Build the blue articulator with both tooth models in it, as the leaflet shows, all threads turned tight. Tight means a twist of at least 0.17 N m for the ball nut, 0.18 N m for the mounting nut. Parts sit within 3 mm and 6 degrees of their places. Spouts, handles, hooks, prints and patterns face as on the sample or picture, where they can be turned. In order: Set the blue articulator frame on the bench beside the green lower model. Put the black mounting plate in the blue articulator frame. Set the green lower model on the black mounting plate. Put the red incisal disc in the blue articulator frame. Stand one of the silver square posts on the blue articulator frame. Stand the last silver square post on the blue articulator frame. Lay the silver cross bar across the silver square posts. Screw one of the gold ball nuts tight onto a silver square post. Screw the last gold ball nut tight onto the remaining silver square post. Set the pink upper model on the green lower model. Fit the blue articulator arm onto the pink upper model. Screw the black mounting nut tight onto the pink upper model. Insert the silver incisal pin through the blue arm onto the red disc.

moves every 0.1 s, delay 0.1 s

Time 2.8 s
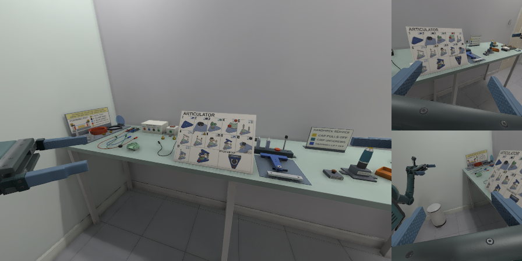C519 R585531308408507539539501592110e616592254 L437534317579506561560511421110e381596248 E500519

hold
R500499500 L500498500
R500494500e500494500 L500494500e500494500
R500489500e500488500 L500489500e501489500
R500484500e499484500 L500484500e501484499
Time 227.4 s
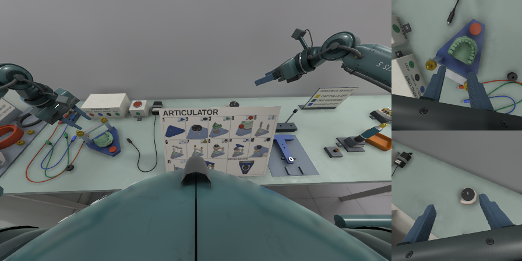C552 R564577377452570552574500568073e619541281 L391597336516597517461522411036e365541254 E500552

R490546525500499500500 L522494501502483491500
R491548522500499500500 L522494501502483490500
R492548518501499500500 L522494501501484489500
R494544514 L522495501501484489500
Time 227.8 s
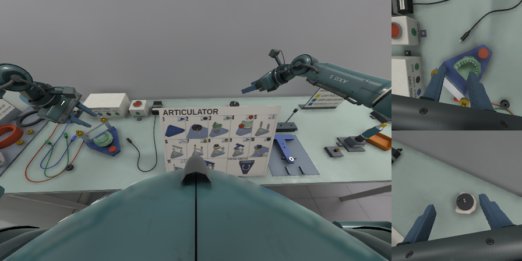C552 R560596387451571551572500569073e610549290 L400594337524594525488529405036e365540251 E500552

R497533509 L522495501501484489500
R498522505500500500500 L522495501501484489500
R500511502 L522496500500485489500
L522497500499485489500
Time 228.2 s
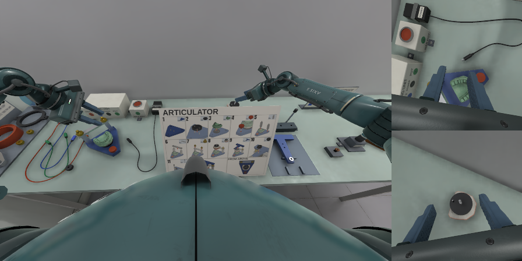C552 R558609391450570551572500570073e606555293 L410591337532589533516530406036e364540249 E500552

L523497501499485488500
R500500500 L523496501500485488500
L523497501499486487500
L522498501498486487500
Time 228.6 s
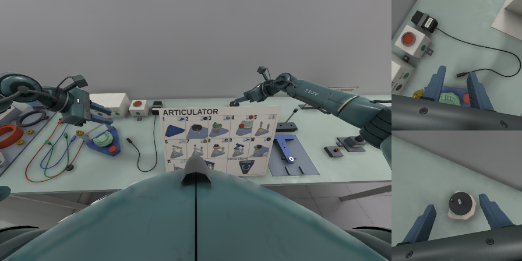C552 R558610391451570551572500569073e606555293 L420590338539583540541524412036e364540249 E500552

L522499501498486487500
L523500501498486486500
L522501500498487486500
L519502500498489488500
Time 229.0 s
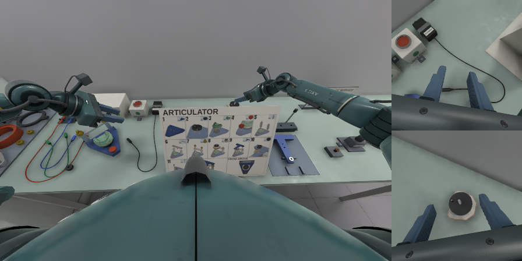C552 R558610391451570551572500569073e606555293 L429590338547575547562510422036e364541249 E500552

L514502500498492491500e500499504
L509502500499495494500
L505500501500497496500
hold
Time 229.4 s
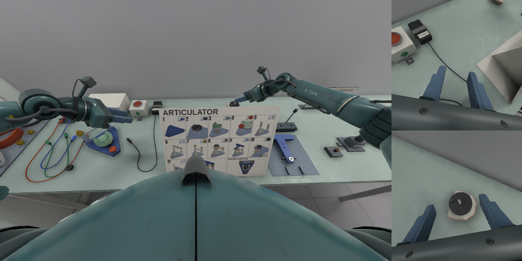C552 R558610391451570551572500569073e606555293 L435591338550570550571500429036e364541250 E500552

hold
hold
R498503502
R496507504500499500500
R493514508
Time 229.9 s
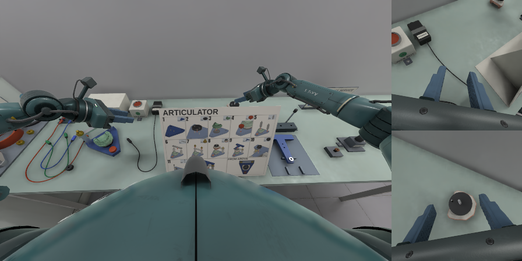C552 R558611392451570551572500570073e605556294 L435591338551570551571500429036e364541250 E500552

R491518510
R491519509
R493518507
R496516504
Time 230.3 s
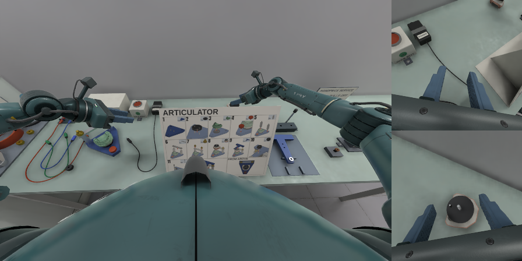C552 R554618395450570550571500570073e598560297 L435591338551570551571500429036e365541250 E500552

R499514502
R500509501
R500506500
R500503500500499500500
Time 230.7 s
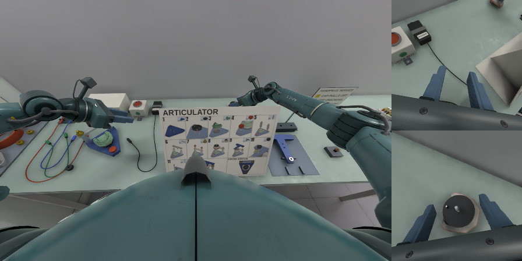C552 R554623396450570551571500570073e595563298 L435591338551570551571500429036e364541250 E500552

hold
hold
R499499500500500500469
hold
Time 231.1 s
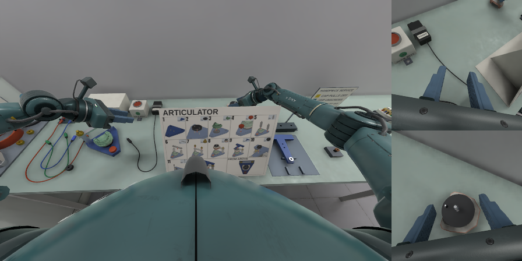C552 R554624396450570550571500571073e595563298 L435591338551570551571500429036e364541250 E500552

R500500500
hold
hold
hold
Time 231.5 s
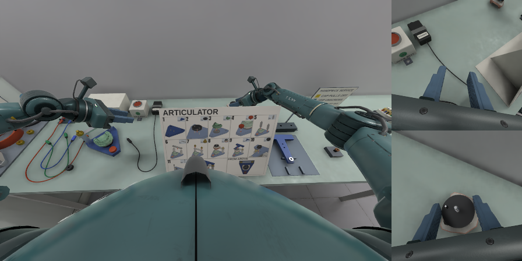C552 R554624396450570550571500571052e595563298 L435591338551570551571500429036e365541250 E500552

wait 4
R501501500
hold
hold
L500500500
hold
R500500500
R500496500500501500500
R499489501
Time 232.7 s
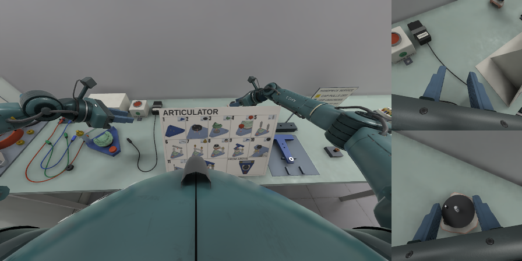C552 R554623396450571550571500570052e595563298 L435591338551570551571500429036e364541250 E500552

R496475503500504500500
R492463504500507500500
R487454504500510500500
R481451502500513500500
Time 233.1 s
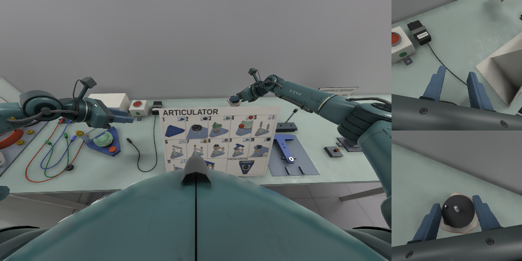C552 R551609398455570555578500563052e599553298 L435591338551570551571500429036e364541250 E500552

R476452497500514500500
R472453493500514500500
R469459488500514500500
R464464484500514501500
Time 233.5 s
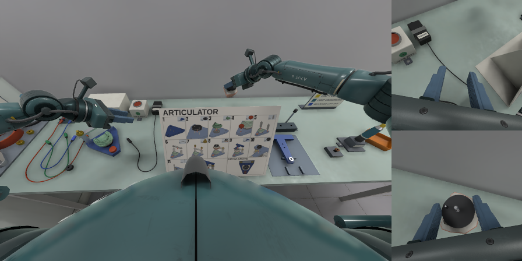C552 R538589395467570563589499546052e600538300 L435591338551570551571500429036e364541250 E500552

R464473480500514501500e487478508
R465478479500513500500
R472485482500510500500
R482492488500506501500
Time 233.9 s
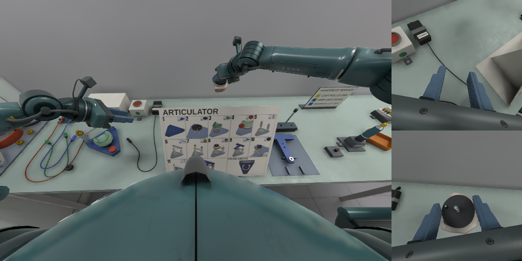C552 R524579386479570568595499530052e594530304 L435590338551570551571500429036e365541250 E500552

R492497495500503501500
hold
hold
hold
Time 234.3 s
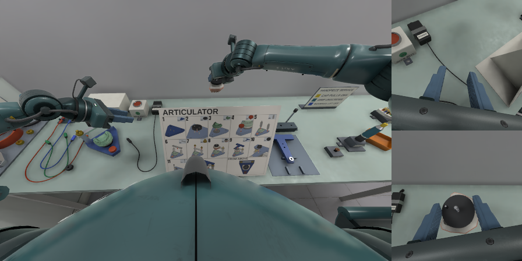C552 R522578385480570569596500527052e593530304 L435590338551570551571500429036e364541250 E500552

hold
B500502500
B499505500
R499499499 B499509500
R499499499 B499513500
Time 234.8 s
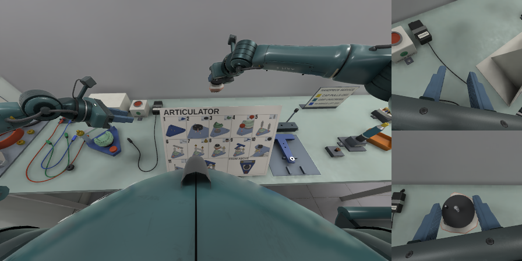C552 R522579385480570569596500527052e593530304 L435590338551570551571500429036e364541250 E500552

B498517500
B497521500
B497524500
B498526500
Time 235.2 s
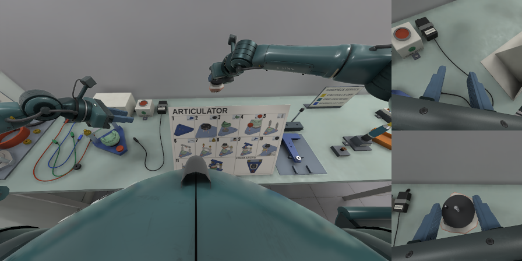C552 R522578385480570569596500527052e594530304 L435590338551570551571500429036e366541250 E500552

B497529500
B497532500
B496534500
B496535500
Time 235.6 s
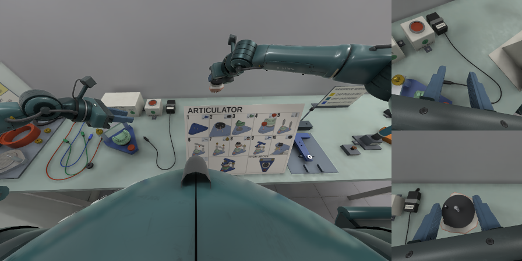C552 R522578385480570569596500527052e593530304 L435590338551570551571500429036e365541250 E500552

B496536500
B496537499
B496539499
B496539500
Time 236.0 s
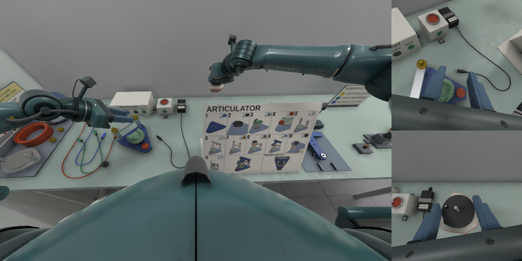C552 R522579385480570569596500527052e593530304 L435590338551570551571500429036e364541250 E500552

B496539500
B496538500
B496537500
B496536500
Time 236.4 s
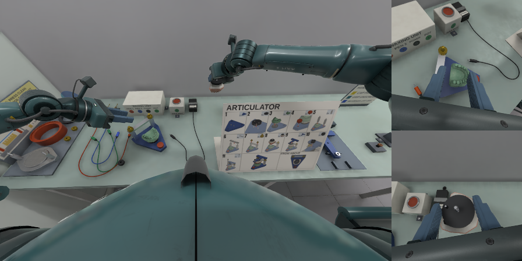C552 R522579385480570569596500527052e593530304 L435590338551570551571500429036e364541250 E500552

B496534500
B497532500
B497529500
B497526500
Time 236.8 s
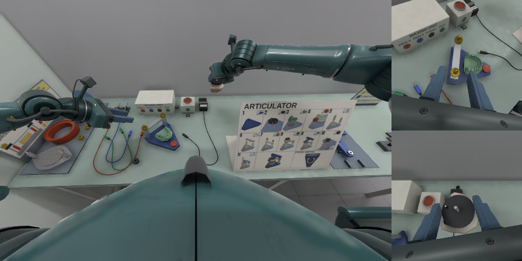C552 R522578385481570569596500527052e593530304 L435590338551570551571500429036e365541250 E500552

B497524500
B498520500
B499517500
B499514500
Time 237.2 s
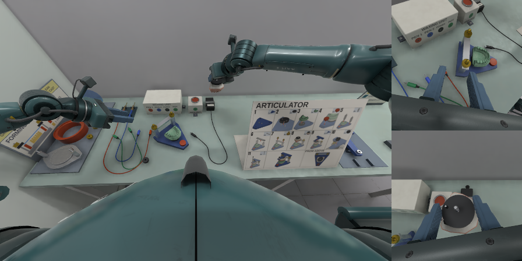C552 R522578385481570569596500527052e593530304 L435590338551570551571500429036e365541250 E500552

B499510500
B499506500
hold
hold
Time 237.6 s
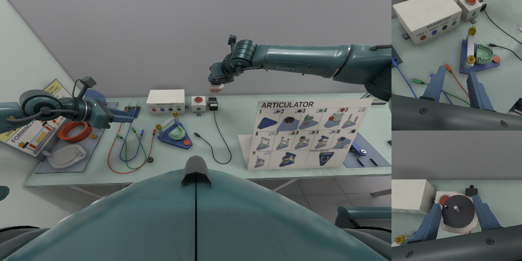C552 R522578385481570569596500527052e593530304 L435590338551570551571500429036e365541250 E500552

R499500499
R494498495500502500500
R487497490500504500500
R477497482500507500500
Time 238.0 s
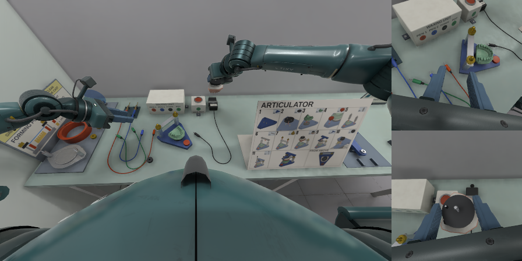C552 R519578383482570569597500525052e591529305 L435590338551570551571500429036e364541250 E500552

R468499474500509501500
R464503468500511501500
R463508465500513500500
R465513464500514500500e458502513
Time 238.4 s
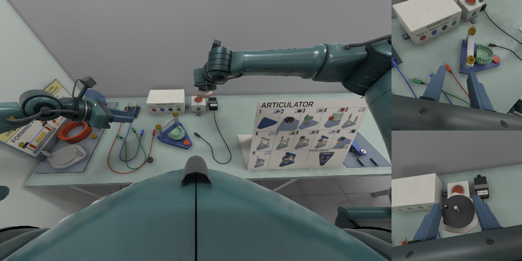C552 R504580370493570571600501509052e579530310 L435590338551570551571500429036e364541250 E500552

R467517463500514500500
R471522463500513500500
R474527463500513500500
R478529466500512500500
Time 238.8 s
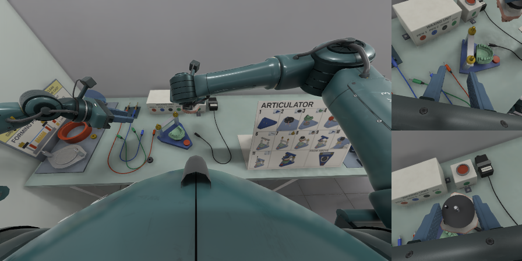C552 R491589354508570571599501488052e560535314 L435590338551570551571500429036e364541250 E500552

R482528469500511500500
R488523476500509500500
R493516485500506500500
R497507493
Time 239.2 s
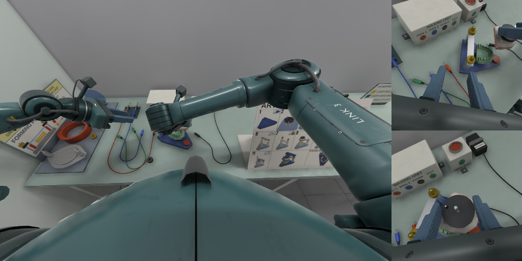C552 R485599344517570569597501475052e548543314 L435590338551570551571500429036e365541250 E500552

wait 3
R500500500
hold
hold
R499500501
